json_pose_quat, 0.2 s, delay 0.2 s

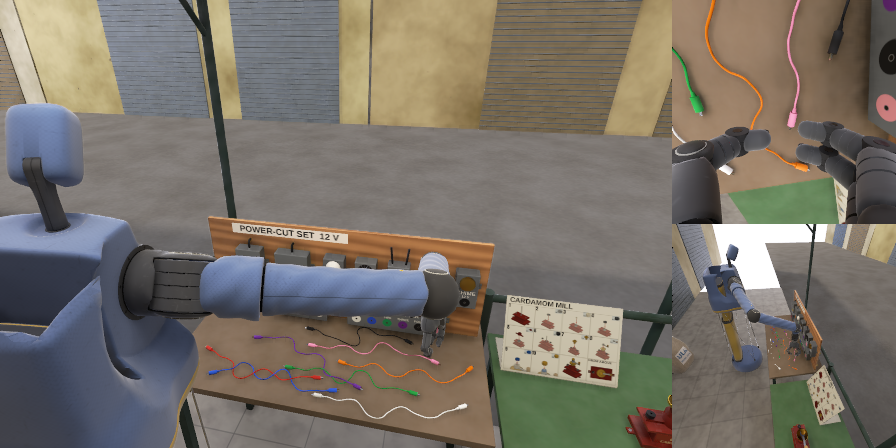R 583 -861 84, -7 -12 -99, 91 -42 -1, 30, tips 0 -27 159, 15 25 160, -15 25 160. Base. Camera -593 -644 1197, 88 11 -46, 11 -99 -1
{"arm": {"position": [0.583, -0.861, 0.084], "rotation": [0.033, 0.839, 0.540, -0.062], "gripper": 0.030, "thumb": [0.000, -0.027, 0.159], "index": [0.015, 0.025, 0.160], "middle": [-0.015, 0.025, 0.160]}, "base": [0.000, 0.000, 0.000]}

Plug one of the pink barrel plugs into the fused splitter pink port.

{"arm": {"position": [0.594, -0.863, 0.058], "rotation": [0.034, 0.856, 0.511, -0.064], "index": [0.015, 0.026, 0.160], "middle": [-0.015, 0.026, 0.160]}}
